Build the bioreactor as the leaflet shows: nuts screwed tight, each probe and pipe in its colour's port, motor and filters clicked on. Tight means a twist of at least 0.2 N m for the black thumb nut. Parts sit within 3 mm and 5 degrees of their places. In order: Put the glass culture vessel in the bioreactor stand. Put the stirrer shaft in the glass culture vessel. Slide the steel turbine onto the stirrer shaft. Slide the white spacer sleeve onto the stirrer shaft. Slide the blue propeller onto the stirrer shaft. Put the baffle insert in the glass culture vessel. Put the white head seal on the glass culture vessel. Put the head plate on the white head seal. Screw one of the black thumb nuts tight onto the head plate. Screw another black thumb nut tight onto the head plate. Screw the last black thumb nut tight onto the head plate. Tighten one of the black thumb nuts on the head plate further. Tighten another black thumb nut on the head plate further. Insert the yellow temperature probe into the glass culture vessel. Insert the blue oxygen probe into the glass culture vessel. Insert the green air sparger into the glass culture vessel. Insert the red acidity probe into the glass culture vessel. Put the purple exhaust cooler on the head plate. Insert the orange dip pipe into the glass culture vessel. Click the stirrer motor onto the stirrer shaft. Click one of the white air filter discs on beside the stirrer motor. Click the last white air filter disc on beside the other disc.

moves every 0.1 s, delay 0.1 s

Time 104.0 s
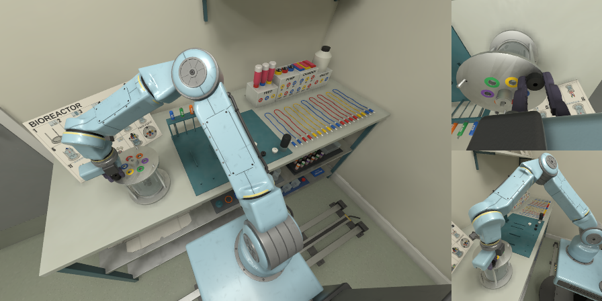C551 R412631330500600499417500444024e486549345

R500501495500538499500e494482475
R500501495500547500500e493478468
R499501494500552500500
R498501495500551500500
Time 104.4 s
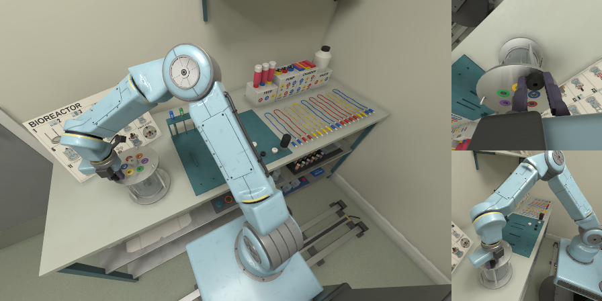C551 R413631328500600500400500495024e485543337

R497501495500552500500
R496501495500553500500
R495501496500554500500
R495501497500553500500
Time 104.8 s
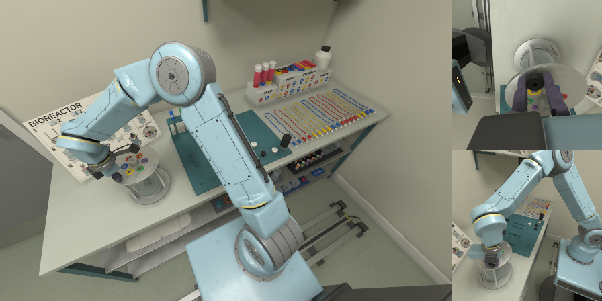C551 R412631326500600500427500568024e482539328

R495501498500555500500
R494501499499556500500
R494500500499556500500
R495500501500556501500e493499489
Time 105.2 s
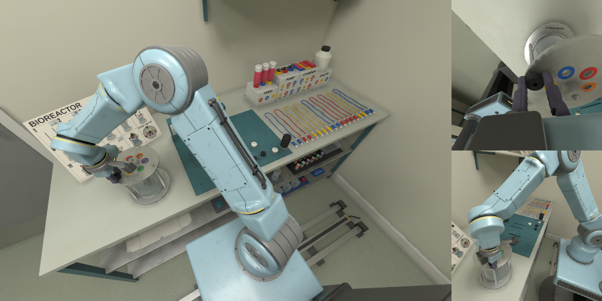C551 R409631325501600500500500600024e479537321

R495500502500556501500e494499490
R496500503499557500500
R497500504499557500500
R498500504499556501500
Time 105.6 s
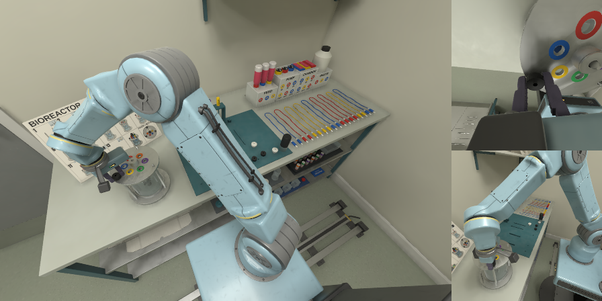C551 R407631326501600500576499566024e476536316

R499500505499556501500
R501500505499556501500
R502500505500557501500
R503500504500558501500
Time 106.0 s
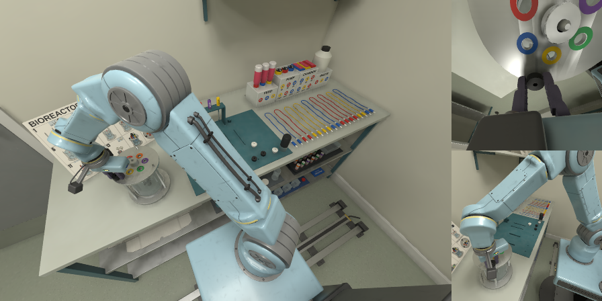C551 R407631329501600500599499487024e473536310

R504500503500555501500
R504500502500554501500
R504500501500550501500
R504500500500538501500
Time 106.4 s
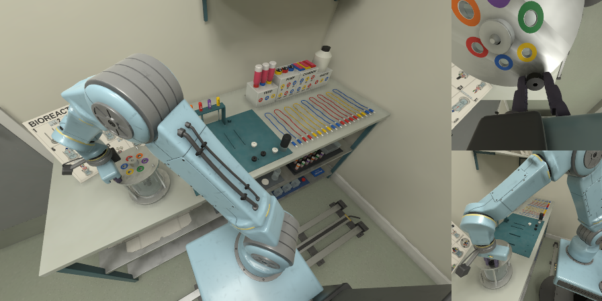C551 R408631331501600500555500417024e471535304

R502500500500525500500
R501500499500512500500
hold
hold
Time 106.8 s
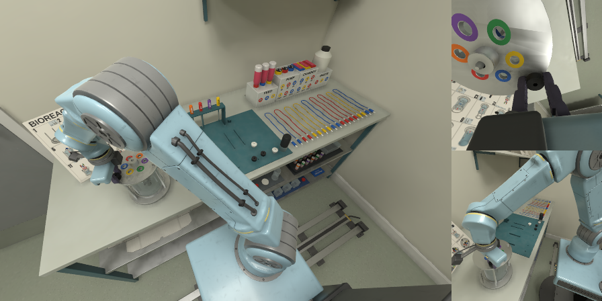C551 R409631331500600500518500402024e470535300

R500500499500499500512
hold
hold
hold
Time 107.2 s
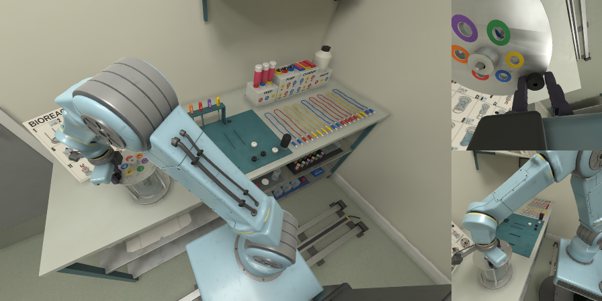C551 R409631331500600500518500402032e470535300

R499500499500498500500
R497500500500488500500
R495500502500475500500
R494500501500460500500e503502516
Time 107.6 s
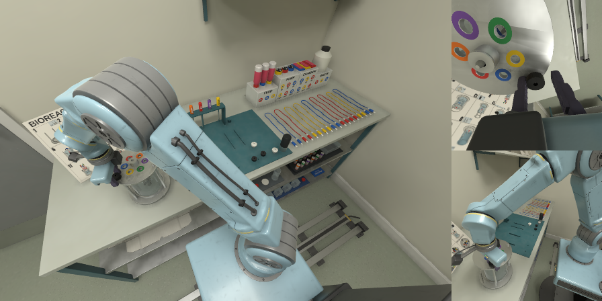C551 R409631331500600500524500403036e470535301

R494500498500449500500
R495500495500445500500
R495500493500443499500
R496500493500444499500
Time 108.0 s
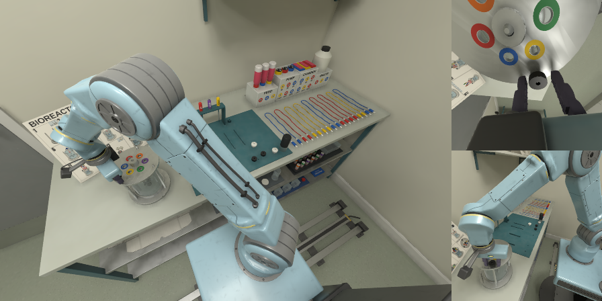C551 R406631330500600500581500442036e472536307

R498500492500444500500
R500500491500443500500
R502500492500444500500
R503500493500445500500
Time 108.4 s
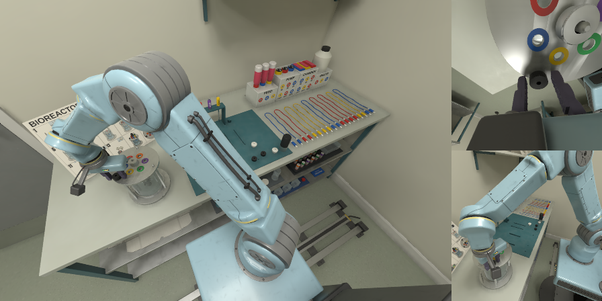C551 R405631327500600500597500524036e473537312

R505500493500443500500e509501515
R507500494500443500500
R508500496500443500500
R508500498501443500500
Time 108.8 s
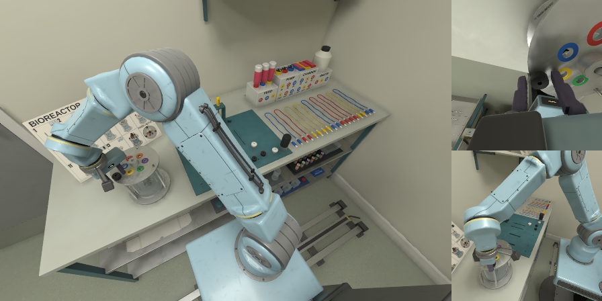C551 R407631324500600499547500588036e477537318

R508501500501444500500
R508501501500445500500
R508500503500446500500
R507500505500447500500e510505519
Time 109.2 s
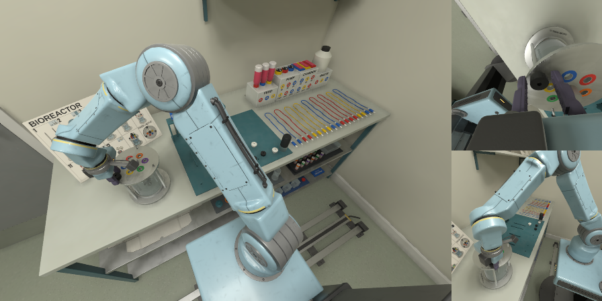C551 R411631324500600500464500593036e481537324

R506500506500446500500
R504500507500447500500
R503500506500448500500
R502500507500451500500
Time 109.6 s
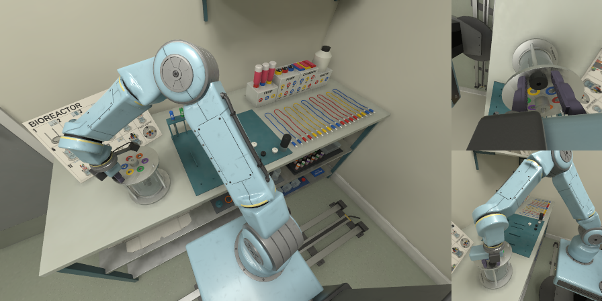C551 R413631326500600500408500538036e484540332

R501500507500457500500
R499500505500464500500
R497500504500469500500
R496500503500477500500
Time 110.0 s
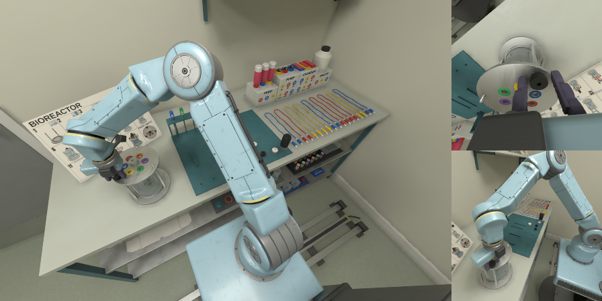C551 R414631329500600500403500474036e486543337

R497500500500490500500
hold
R499500499
R499500500500500500464
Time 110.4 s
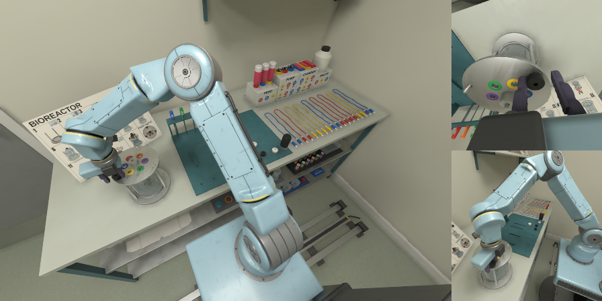C551 R413631329500600500411500454036e486544339

hold
hold
hold
hold
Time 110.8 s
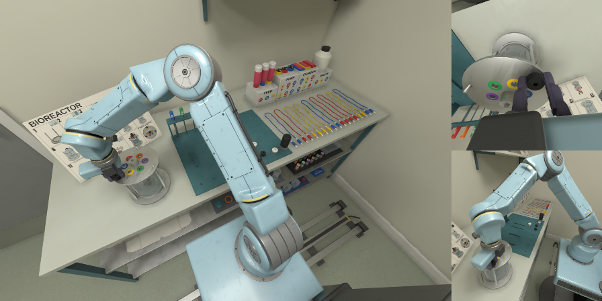C551 R412631329500600500411500454025e485544339

hold
R500500499500507500500e500501501
R500500498500519500500
R500500497500532500500
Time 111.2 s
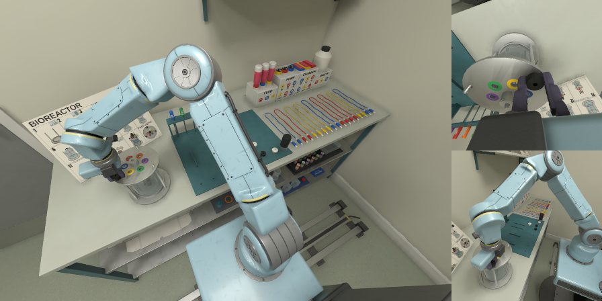C551 R412631329500600500409500458024e485544339

R500500495500543500500
R499500495500549500500
R498500495500551500500
R497500495500551500500
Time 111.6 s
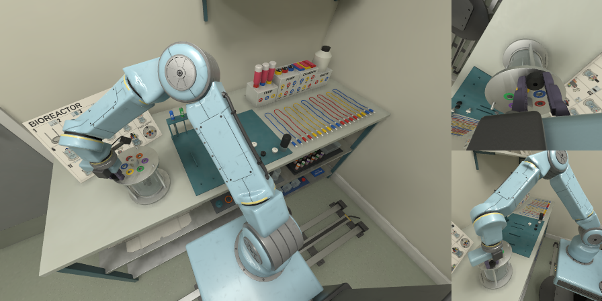C551 R413631327500600500401500517024e484541334

R496500496500553500500
R496500496500554500500e494496487
R495500497500554500500
R495500498500555500500
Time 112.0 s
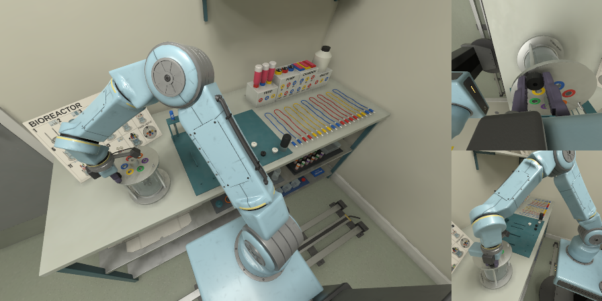C551 R411631326500600500442500582024e482538327

R494500499500555501500
R494500500500556501500
R495500501500556500500
R495500502500556500500
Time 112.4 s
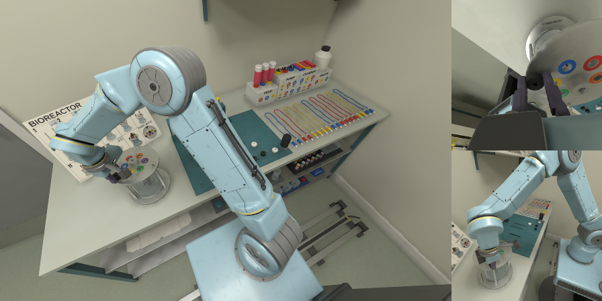C551 R409631325500600500522500598024e478537320

R496500503500556500500
R497500504499557500500
R498500505499556501500
R499500505500557500500
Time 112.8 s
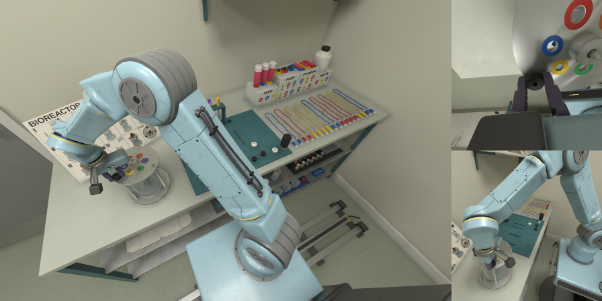C551 R407631327501600500588500548024e475536314

R501500505500556500500e496499490
R502500504500556501500e497498491
R503500504500556501500
R504500503500556501500
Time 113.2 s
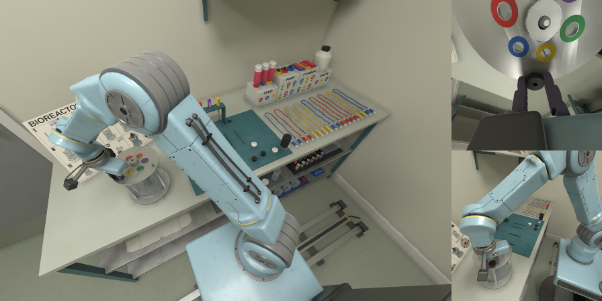C551 R407631329501600500594499465024e473536309

R504500502500550501500
R503500501500543501500
R503500500500535501500
R502500500500529501500
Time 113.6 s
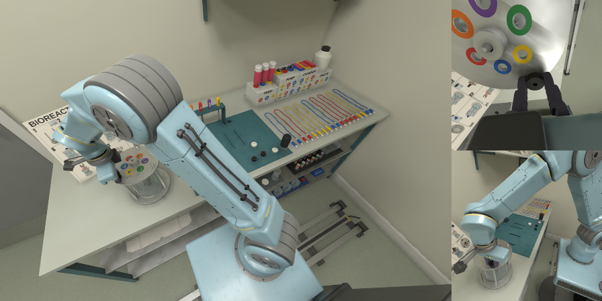C551 R408631331501600500544500410024e471535303

R501500499500517500500
R500500499
hold
hold
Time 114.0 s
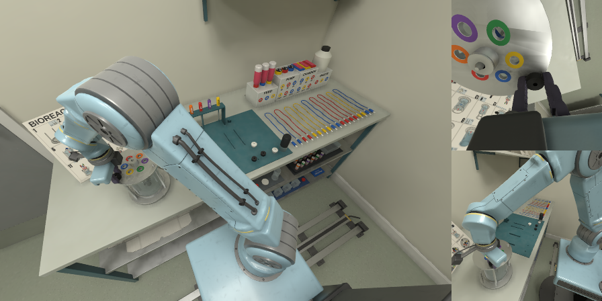C551 R409631331501600500518500402024e470535301

R499500499500500500512
hold
hold
hold
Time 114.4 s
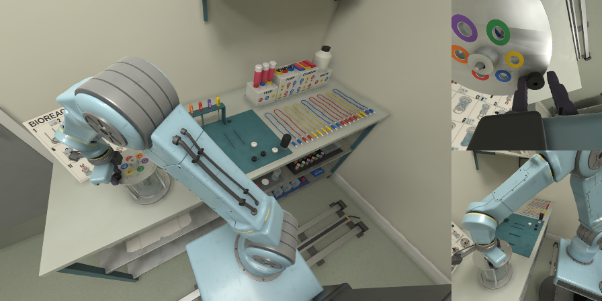C551 R409631331501600500517500401036e470535301

R499500499500493500500
R497500501500481500500
R495501502500467500500
R494501500500454500500
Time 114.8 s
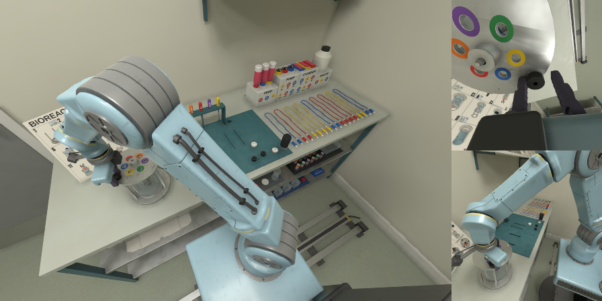C551 R408631331500600500529500404036e470535302

R494501496500446500500
R494500494500443500500
R495500493500443500500
R497500492500443500500e505502515
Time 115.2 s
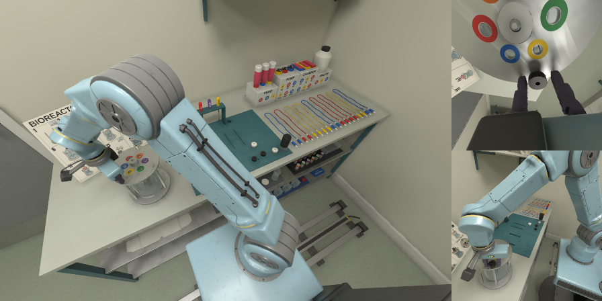C551 R406631330500600500587500450036e471536308

R499500492500444500500e506501515
R501500492501444500500e506501513
R503500491501443500500
R505500492500443499500
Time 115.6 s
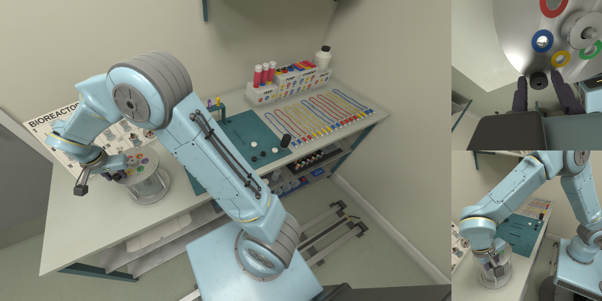C551 R405631327500600500595500533036e474537314

R506500495500444499500
R507500496500443500500
R508500496500443500500
R508500498500444500500
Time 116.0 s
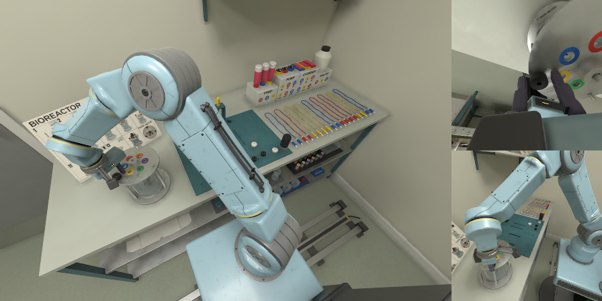C551 R408631324500600500536500593036e477537319

R508500500500444500500
R508500502500446500500
R507500504500446500500e510505518
R506500505500447500500e509506519
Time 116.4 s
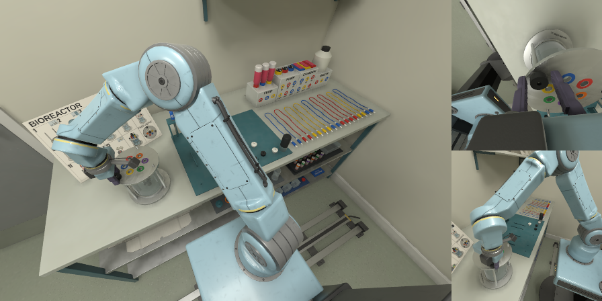C551 R411631324500600500454500589036e481537325

R506500506500447500500e509506518
R504500507500447500500e507507517
R502500508500449500500e506508516
R501501507500454500500e505508514
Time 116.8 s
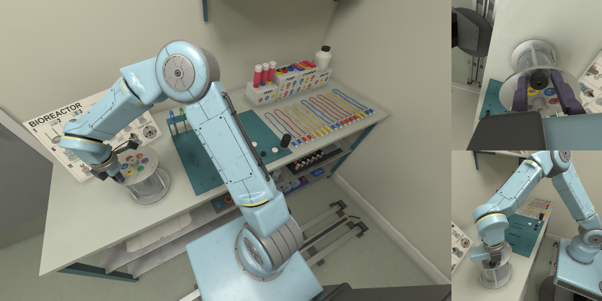C551 R414631326501600500404501529036e485540333

R500500506500460500500e503508512
R498500505500466500500e501507510
R497500503500472500500e500507508
R496500500500484500500
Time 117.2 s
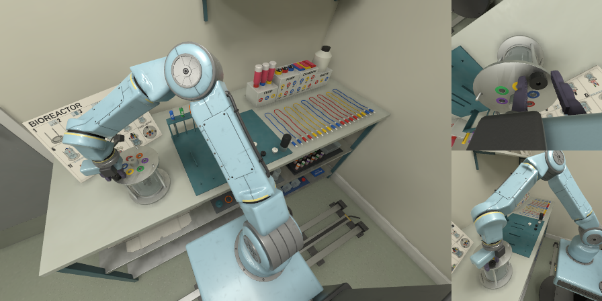C551 R414631329500600500405500468036e486544338

R497500499500494500500
R498500499
R499500499500500500464
hold
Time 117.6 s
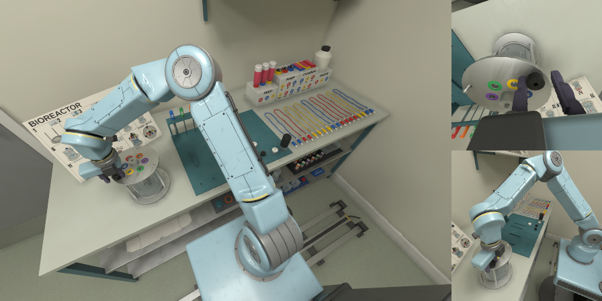C551 R412631329500600500411500454036e485545339

hold
hold
hold
hold
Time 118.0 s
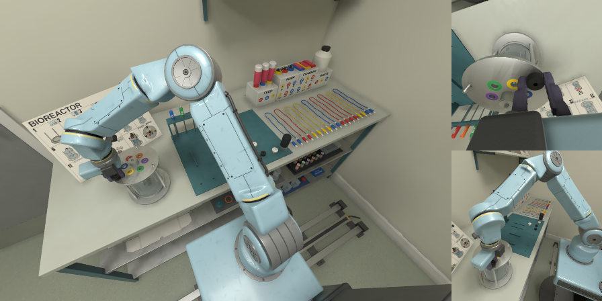C551 R412631329501600500411500454025e485545339

R500500499500503500500
R500500498500513500500
R500500497500525501500
R500500496500538501500
